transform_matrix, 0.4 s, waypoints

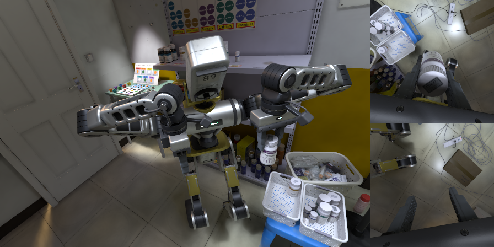R 340 -135 1072, 0 0 -100, 100 9 0, 57. L 343 134 1072, 0 0 -100, 9 -100 0, 43. Base. Camera 729 -120 1448, -85 3 -53, 13 98 -15
right matrix: -0.086 0.996 0.000 0.340 0.996 0.086 0.002 -0.135 0.002 0.001 -1.000 1.072; gripper: 0.057
left matrix: 0.996 0.088 -0.002 0.343 0.088 -0.996 0.000 0.134 -0.002 0.000 -1.000 1.072; gripper: 0.043
base: 0.000 0.000 0.000

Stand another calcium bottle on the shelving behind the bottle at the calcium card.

right matrix: -0.086 0.996 0.001 0.340 0.996 0.086 0.002 -0.135 0.002 0.001 -1.000 1.072
left matrix: 0.996 0.088 -0.001 0.343 0.088 -0.996 0.000 0.135 -0.001 0.000 -1.000 1.072; gripper: 0.032
base: 0.000 0.000 0.072
